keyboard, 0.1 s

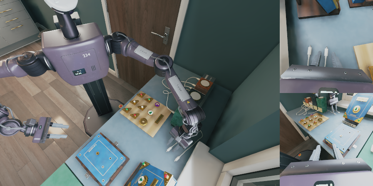R -375 668 254, 81 58 12, 15 0 -99, 40. L 184 799 217, -36 89 -27, -60 0 80, 34. Base. Camera 835, 0 80 60, 100 0 0

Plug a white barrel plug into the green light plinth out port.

L> a1 f5 s1 x7
